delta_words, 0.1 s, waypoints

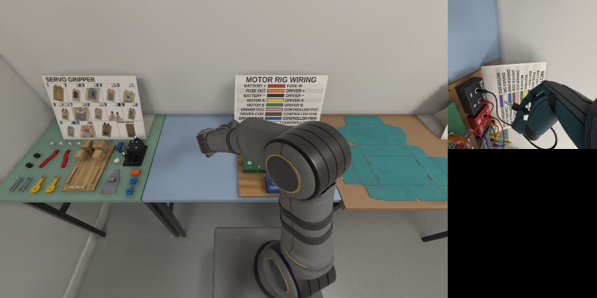R 79 514 473, 72 68 16, -6 -17 98, 1, tips 14 28 90, 16 45 92, 6 38 53. Base. Head 0 52. Camera 701, 0 79 62, 100 0 0

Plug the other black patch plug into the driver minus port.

R right 42 down 48 near 31 tipnear 5 cw 4 tipright 14 close 1t503518490i503483488m500500500 B499500500 E499500
